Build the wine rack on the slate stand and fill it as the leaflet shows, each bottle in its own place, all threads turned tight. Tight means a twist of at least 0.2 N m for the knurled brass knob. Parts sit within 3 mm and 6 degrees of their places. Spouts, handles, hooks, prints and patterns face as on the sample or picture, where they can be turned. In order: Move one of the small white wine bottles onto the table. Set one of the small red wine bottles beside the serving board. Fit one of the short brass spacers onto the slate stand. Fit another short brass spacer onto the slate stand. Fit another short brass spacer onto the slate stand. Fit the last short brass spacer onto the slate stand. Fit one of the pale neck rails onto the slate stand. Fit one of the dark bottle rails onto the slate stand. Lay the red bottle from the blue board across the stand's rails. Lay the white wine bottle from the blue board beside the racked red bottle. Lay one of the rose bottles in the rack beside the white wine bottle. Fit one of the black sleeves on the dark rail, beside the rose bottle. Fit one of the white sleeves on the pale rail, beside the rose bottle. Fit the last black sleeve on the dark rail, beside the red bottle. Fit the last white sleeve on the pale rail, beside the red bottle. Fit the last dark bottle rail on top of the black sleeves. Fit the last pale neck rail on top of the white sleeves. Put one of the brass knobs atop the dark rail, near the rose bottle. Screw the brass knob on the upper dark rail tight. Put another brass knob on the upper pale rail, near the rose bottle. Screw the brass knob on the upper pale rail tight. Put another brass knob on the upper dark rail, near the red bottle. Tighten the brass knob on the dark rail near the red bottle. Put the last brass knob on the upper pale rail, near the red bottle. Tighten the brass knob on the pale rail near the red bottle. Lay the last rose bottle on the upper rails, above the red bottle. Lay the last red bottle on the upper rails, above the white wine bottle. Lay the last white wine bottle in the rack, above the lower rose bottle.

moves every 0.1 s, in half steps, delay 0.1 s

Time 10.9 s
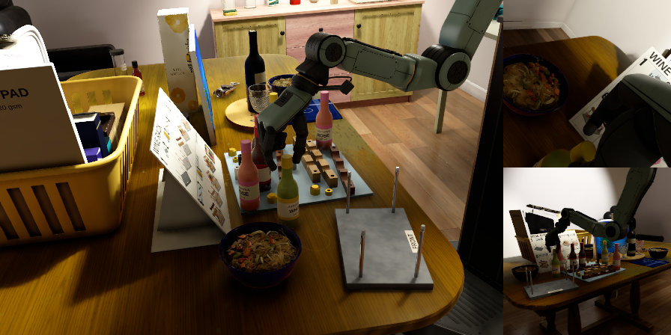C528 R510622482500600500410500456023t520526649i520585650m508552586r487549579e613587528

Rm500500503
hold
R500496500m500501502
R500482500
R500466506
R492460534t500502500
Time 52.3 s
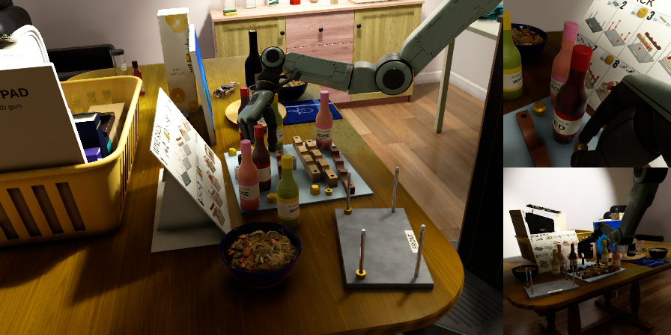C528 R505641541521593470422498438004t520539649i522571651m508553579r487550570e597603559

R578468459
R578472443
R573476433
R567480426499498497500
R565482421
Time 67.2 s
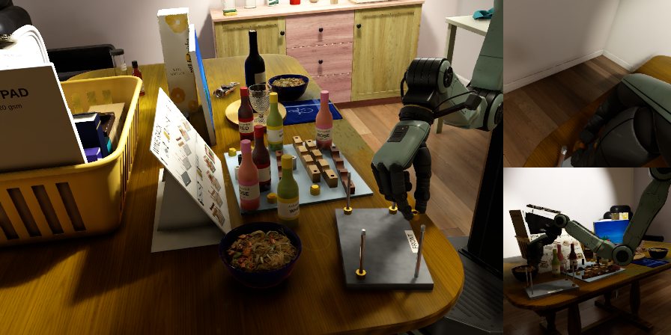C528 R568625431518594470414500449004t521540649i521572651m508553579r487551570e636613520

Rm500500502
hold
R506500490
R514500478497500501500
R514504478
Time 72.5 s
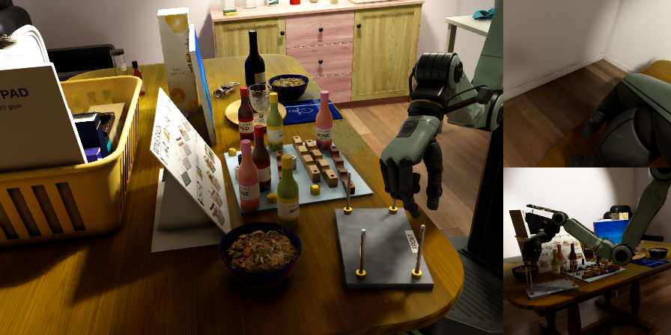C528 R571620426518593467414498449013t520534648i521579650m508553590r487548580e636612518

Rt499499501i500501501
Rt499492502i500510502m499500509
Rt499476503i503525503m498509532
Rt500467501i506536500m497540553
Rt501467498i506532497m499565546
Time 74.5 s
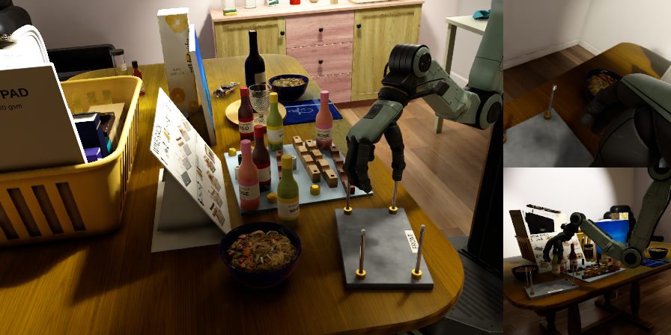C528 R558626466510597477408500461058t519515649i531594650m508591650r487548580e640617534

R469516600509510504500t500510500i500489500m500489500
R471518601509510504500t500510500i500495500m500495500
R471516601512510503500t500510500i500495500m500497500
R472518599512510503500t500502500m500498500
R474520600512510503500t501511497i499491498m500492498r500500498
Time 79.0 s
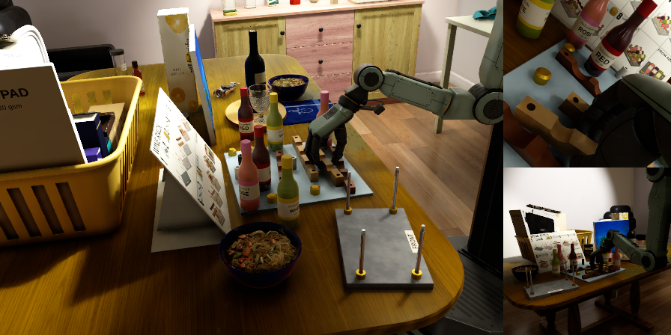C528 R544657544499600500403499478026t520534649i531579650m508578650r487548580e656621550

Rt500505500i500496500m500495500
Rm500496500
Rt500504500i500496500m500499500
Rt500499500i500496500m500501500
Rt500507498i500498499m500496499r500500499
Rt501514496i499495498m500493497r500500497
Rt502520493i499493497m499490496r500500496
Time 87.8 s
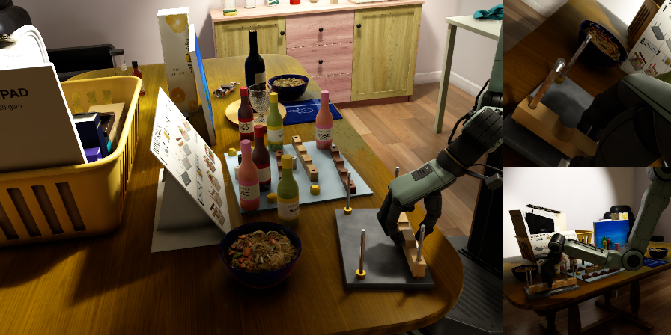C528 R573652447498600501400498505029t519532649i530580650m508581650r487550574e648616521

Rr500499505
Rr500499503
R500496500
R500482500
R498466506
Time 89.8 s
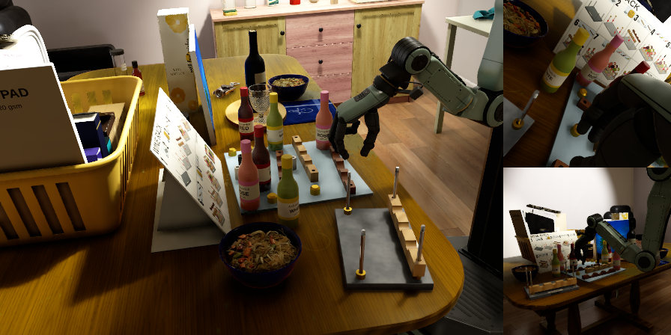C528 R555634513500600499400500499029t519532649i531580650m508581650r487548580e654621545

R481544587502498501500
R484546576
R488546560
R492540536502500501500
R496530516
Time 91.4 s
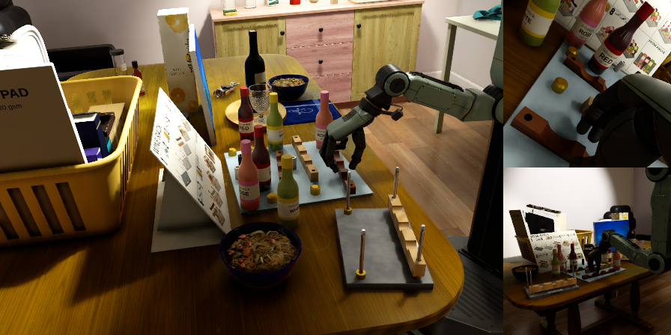C528 R555655533500600500400500497029t519532649i531580650m508581650r487548580e667622549

R500514500
hold
hold
R500500500t500502500i500499500m500498500
Rt500505500i500496500m500495500
Rm500495500
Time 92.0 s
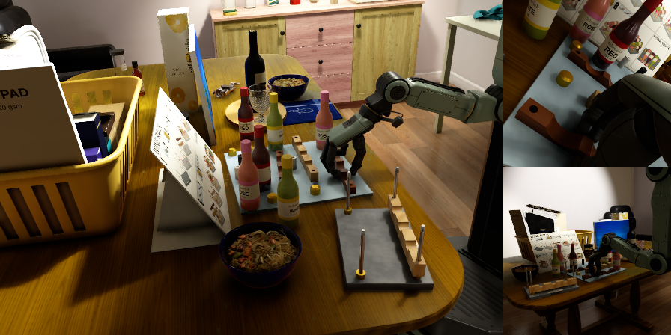C528 R555659533500600500400500497025t519534649i531579650m508578650r487548580e668622549

Rt500504500i500496500m500495500
Rt500504500i500496500m500495500
Rt500499500i500496500m500499500
Rt500502499i500501500m500498499
Rt501510497i500498499m500495498r500500498
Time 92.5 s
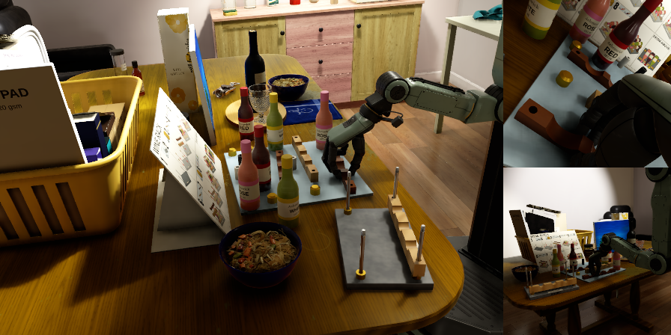C528 R555659533500600500400500497020t519535649i531574650m508574650r487548580e668622549

Rt502518495i499495498m499492497r500500496
Rt502520494i499492497m499491496
Rt502518495m499490496r500500496
Ri499491498r500500497
Rr500500497
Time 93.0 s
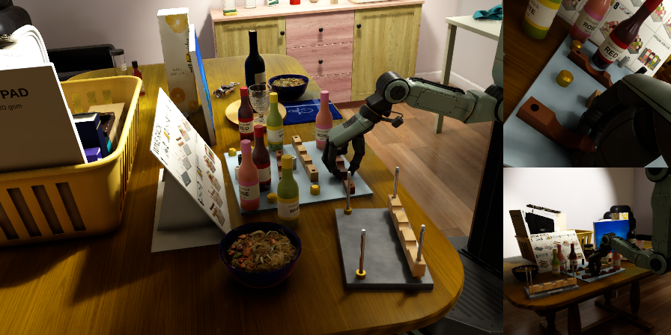C528 R555659533500600500400500497017t520538648i531574649m508574650r487549574e668622549

Rr500501497
hold
R501496498t501518494r500501497
R502482496
R501464492r500501497
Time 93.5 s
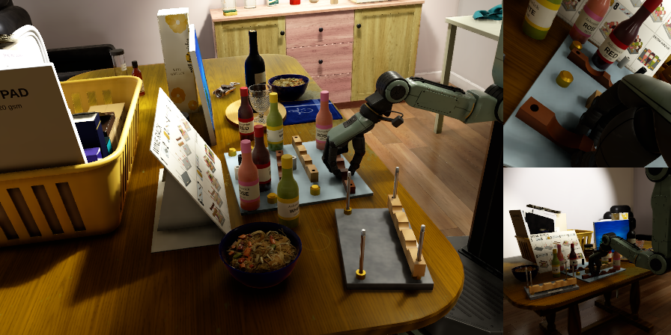C528 R555658532500600500400500497017t519538648i531574650m508574650r487550570e668622549

R502446479
R505436461
R507434442
R508436428
R508440419498502499500
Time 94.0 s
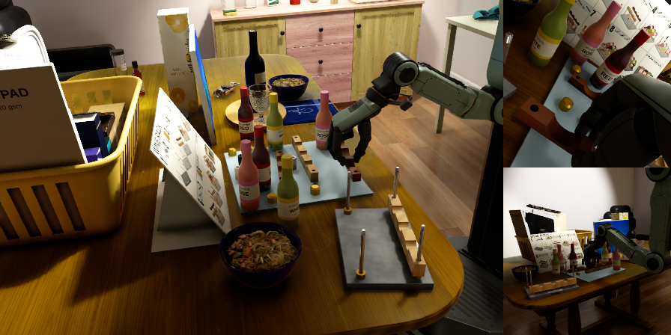C528 R556643522499600500400499497017t519538648i531574650m508574650r487551568e663622548

R505444415
R499448413
R496452412498502499500
R491458407
R485464407500502500500
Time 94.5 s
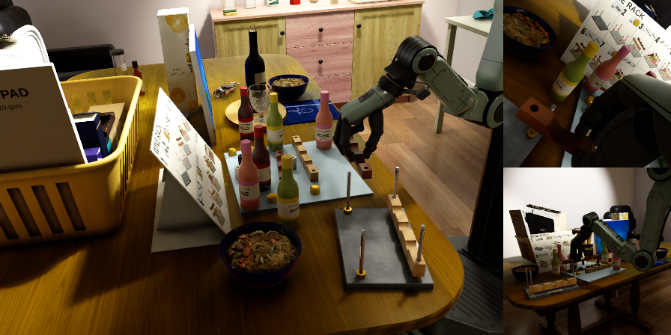C528 R556627495499600499400499500017t519538648i531574650m508574650r487551568e647619537

R479472405500504500500
R475480405498504499500
R470488405498504499500
R467494406500504500500
R467496406500504500500
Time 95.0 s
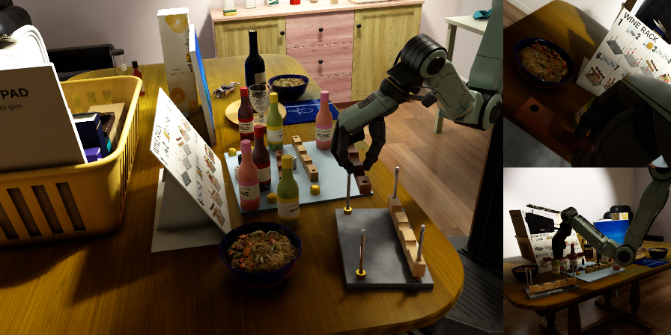C528 R549622469500600500400500504017t519538648i531574650m508574650r487551568e633612520

R467500408500504500500
R467506417500504500500
R472512432
R480516455
R489518474499500502500
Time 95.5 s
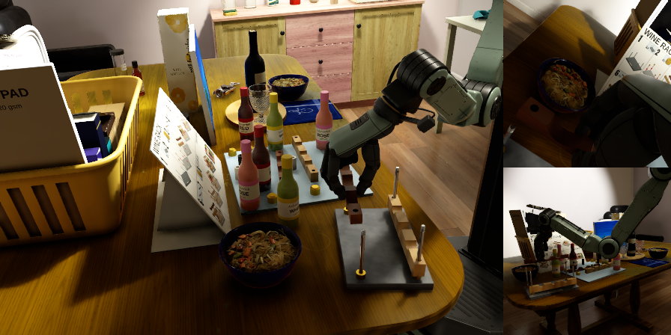C528 R541625448501600501400501507017t519538648i531574650m508574650r487551568e625603507

hold
hold
R499500502
hold
R502500501
R514502504499500502500
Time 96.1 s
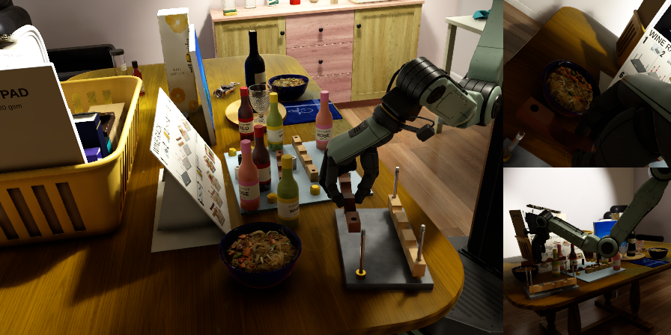C528 R541626447500600500400500507017t519538648i531574650m508574650r487551568e625603506

R524502506500500504500
R524506506502500505500
R518508503
R510512502501500503500
R502514501
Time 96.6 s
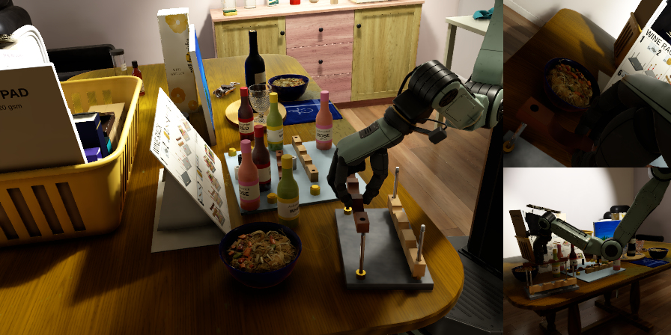C528 R545628448497600501400497507017t519538648i531574650m508574650r487551568e630606509

R500512500
R500510500
hold
hold
R500502500
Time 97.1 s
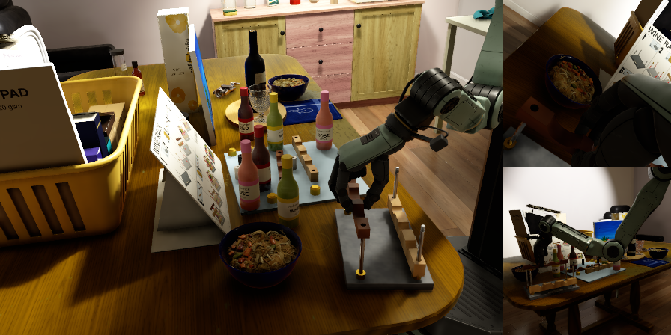C528 R545631448496600501400496507017t519538648i531574650m508574650r487551568e631607509

R499516502
R499534502t501517495i498491497r500501500
R500546500
R500552500
R500552500
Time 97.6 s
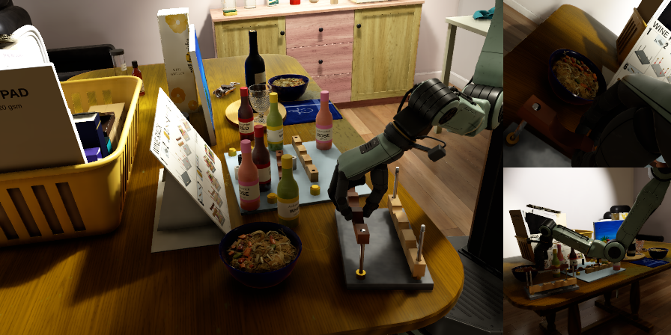C528 R545639448496600501400496507017t519538648i530574650m508574650r487551568e633609511

R502550501
R502546501
R500544500
R500536500
R500524500
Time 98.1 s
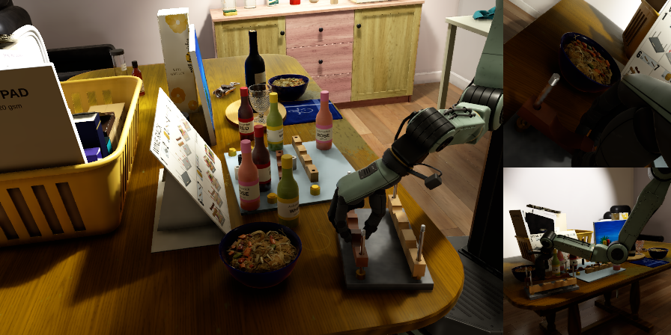C528 R546652448496600501400496507017t519538648i530574650m508574650r487551568e634610513

R500510500
hold
hold
R500502500t500509498i500496499m500495498
Rt499500500i500499500m500499500
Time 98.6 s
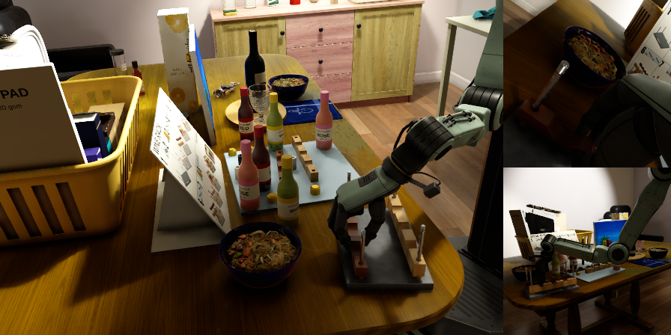C528 R545654448496600501400496507017t519538648i530574650m508574650r487551568e635610514

Rt500499500i500501500m500501500
hold
Rt500500499i500501500m500501500
Rt500499500i500501500m500501500
Rt500495500i500505500m500505500r500500501
Rt501495500m500506500r500498505
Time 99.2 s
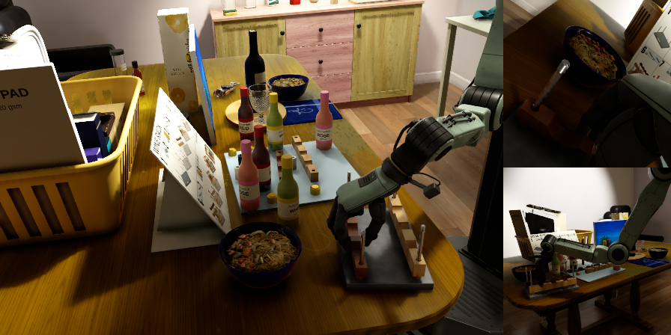C528 R546655448496600501400496507022t519535648i530576650m508576650r487551568e635610514

Rt501497500m500504500r500499506
Rr500499507
Rr500499506
Rr500498505
Rr500499503
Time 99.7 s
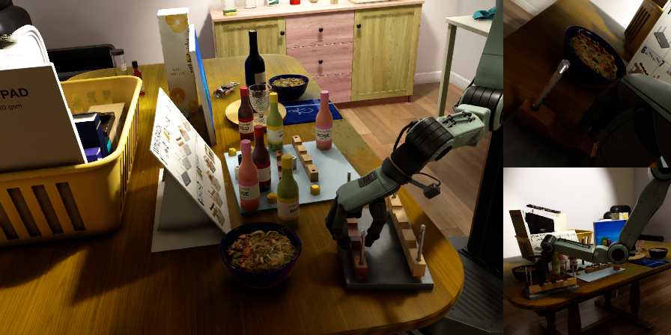C528 R546655448496600501400496507031t519531648i530580650m508581650r487549577e635610514

hold
Rr500500501
R500490500
R500474500
R496458514496502500500
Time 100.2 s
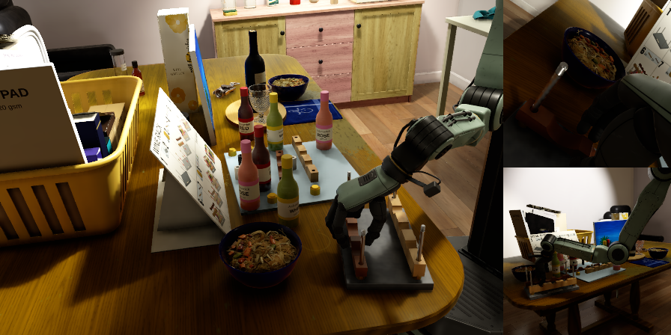C528 R546652448496600501400496507031t519531648i530580650m508581650r487548580e634610513

R488450538486506503500
R481452561478510506500t500497500i500504500m500504499
R477456577473512508500t500493500i500507500m500507499
R474462584470514509500t500490500i500510500m500510500
R471466585468514508500t500489500i500511500m500510500
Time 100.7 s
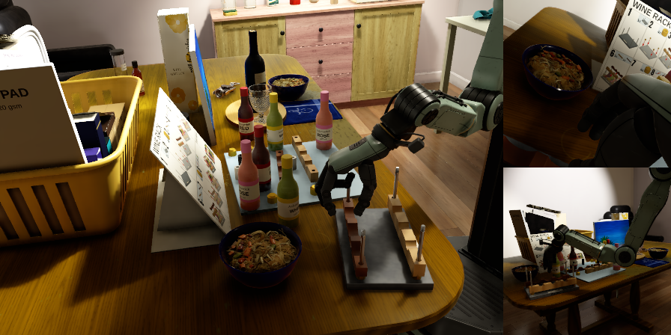C528 R540639464489597480402493517044t519525649i530588650m508588650r487548580e639615526

R471470585470514509500t500489500i500511500m500510500
R470474587469514511500m500507500
R469480589469512511500
R469484589469512511500
R467490590469514511500
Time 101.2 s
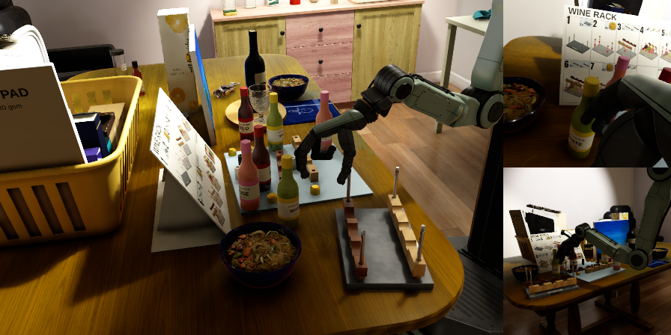C528 R531632487476586454406491532065t519514649i530598650m508598650r487548580e647620541

R466498592469512511500
R466504592469512511500
R466506592469512511500
R466508592469512511500
R464512591469512511500
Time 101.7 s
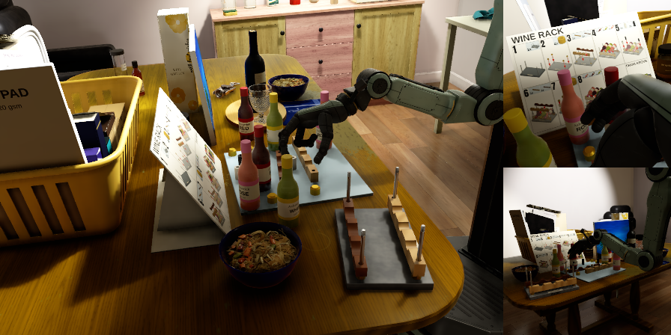C528 R521631512463565434410493544066t519514649i530598650m508598650r487548580e653621548

R463516589469512511500
R461516588469512511500
R461516579469512511500
R460518566472512510500
R463518543479508509500
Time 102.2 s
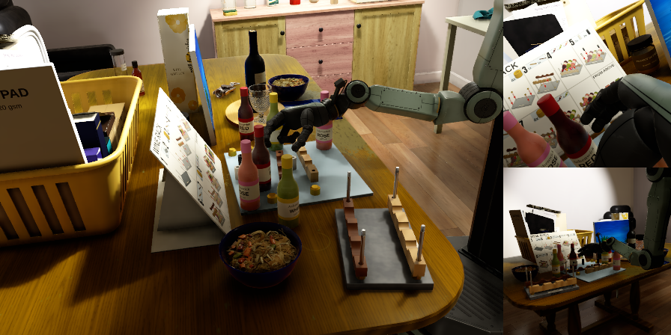C528 R509635534450540423416499554066t519514649i530598650m508598650r487548580e649620552

R470518514490506504500
R480514496495504502500
hold
hold
hold
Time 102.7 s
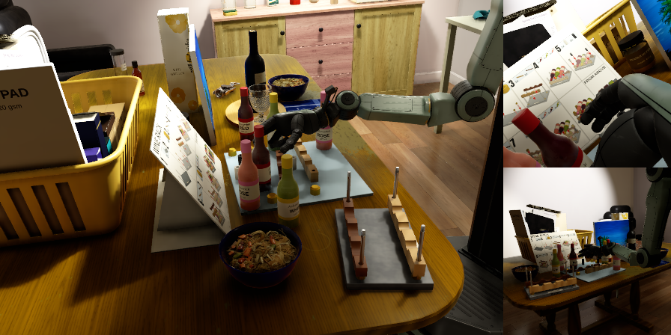C528 R504637536447534422417500556066t519514649i530598650m508598650r487548580e646620552

hold
R491502485
R483506473
R476508464
R473510461
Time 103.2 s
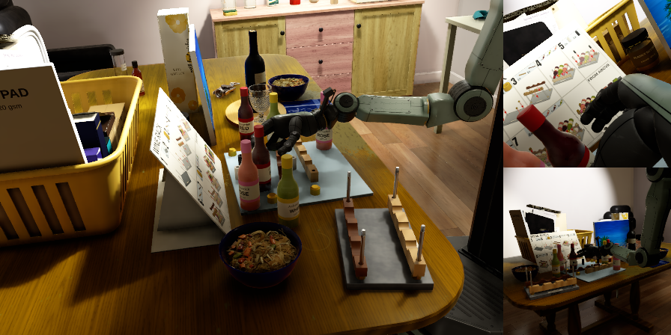C528 R501638531447534422417500556066t519514649i530598650m508598650r487548580e643619551

R477508467
R482504475
R492502488
R498500495
hold
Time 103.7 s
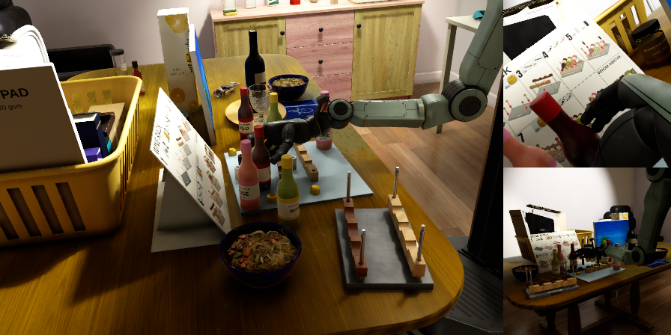C528 R497640525447534422417500556066t519514649i530598650m508598650r487548580e639618550

Rt500503500i500498500m500498500
Rt500507500i500495500m500495500
Rt500510500i500492500m500492500
Rt500511500i500490500m500490500
Rt500509500i500490500m500490500
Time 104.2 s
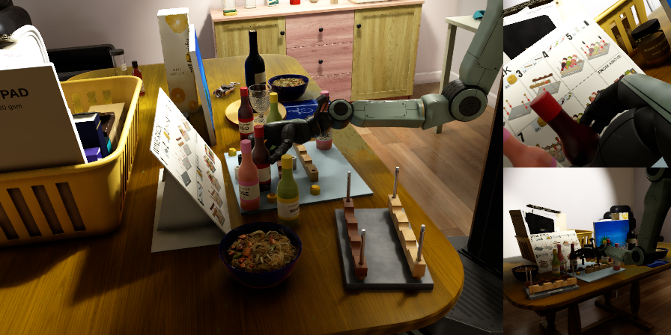C528 R497640525447534422417500556049t519522649i530590650m508591650r487548580e639618550

Rt501506499i500498499m500498499r500500499
Rt502521495i499494498m500493497r500500497
Rt503534490i499488497m499486495r500500496
Ri499485497m499484495r500500496
Rt502534490i498481496m499480494r500500497
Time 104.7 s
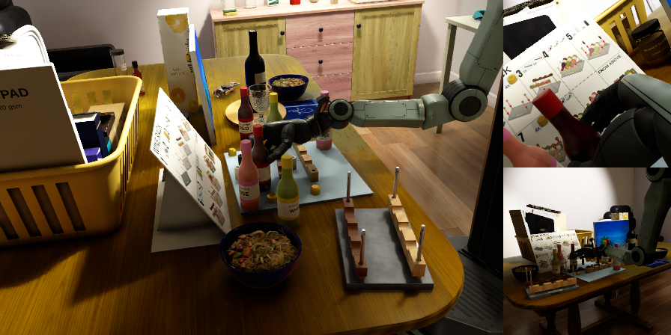C528 R497640525447534422417500556044t520526648i531589650m508590650r487548576e639618550

Rr500500497
Rm500480494r500500497
Rr500501497
R502498501i499482496r500501497
R505484498504498502500
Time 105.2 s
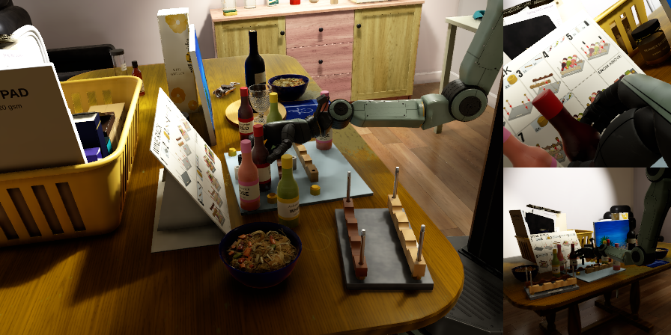C528 R497640525447534422417500556044t520525648i530588650m508590650r487549571e639618550

R510466491507494503500r500501497
R522454479512490507500
R537454468519484512500
R544462462522480516500t504535489r500502499
R546468458523478518500
